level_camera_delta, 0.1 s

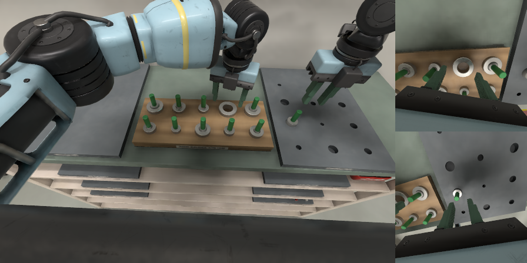R 305 318 316, 0 100 0, 100 0 -9, 30. L 91 363 361, 0 100 2, 95 0 -32, 67. Base. Head 3 56. Camera 439, 0 83 56, 100 0 0

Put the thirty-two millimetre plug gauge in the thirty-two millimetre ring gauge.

R488507500500499500500 L470459498499498500500 B500500500
